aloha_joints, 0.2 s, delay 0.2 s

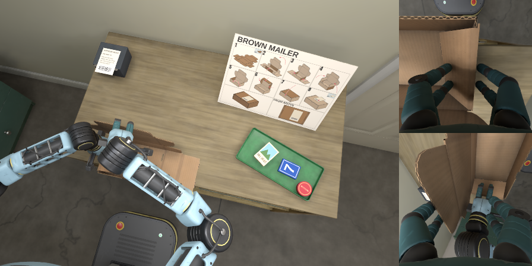R joints 53 29 -52 113 54 -90 -116, 487 -25 1066, 34 35 -87, -94 5 -34, 81, tips 19 -48 131, 19 49 131, -19 48 131, -19 -48 131. L joints 44 21 -62 87 48 -93 -37, 466 72 874, 0 -3 -100, 0 100 -3, 42, tips 19 27 131, 19 -31 131, -19 -32 131, -19 28 131. Torso joints 783. Base. Camera 342 -308 1840, 27 6 -96, 21 -98 0
[0.776, 0.365, -1.073, 1.518, 0.845, -1.622, -0.641, 0.38, 0.019, 0.027, 0.131, 0.019, -0.031, 0.131, -0.019, -0.032, 0.131, -0.019, 0.028, 0.131, 0.923, 0.499, -0.909, 1.979, 0.946, -1.562, -2.016, 0.72, 0.019, -0.048, 0.131, 0.019, 0.049, 0.131, -0.019, 0.048, 0.131, -0.019, -0.048, 0.131, 0.783, 0.000, 0.000, 0.000]

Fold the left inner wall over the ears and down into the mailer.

[0.760, 0.354, -1.099, 1.465, 0.815, -1.584, -0.656, 0.21, 0.019, 0.020, 0.130, 0.019, -0.019, 0.129, -0.019, -0.018, 0.129, -0.019, 0.017, 0.129, 0.923, 0.500, -0.907, 1.979, 0.948, -1.562, -2.017, 0.72, 0.019, -0.048, 0.130, 0.019, 0.049, 0.131, -0.019, 0.049, 0.131, -0.019, -0.048, 0.131, 0.783, 0.000, 0.000, 0.000]
